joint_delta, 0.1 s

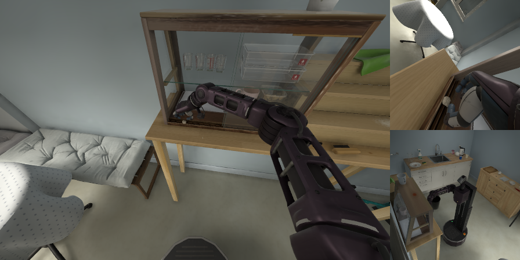R joints 87 16 -90 65 100 -48 -42, 619 52 1041, 26 -1 -97, 16 99 3, 17, tips 14 19 91, 14 60 92, 6 37 62, -8 34 55, -18 33 50. Torso joints 728. Base. Head 0 45. Camera 133 -2 1452, 71 0 -71, 0 -100 0

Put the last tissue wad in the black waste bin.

R493497502490501502490501t500499500i500500500m500500500r500500500l500500500 B500500500
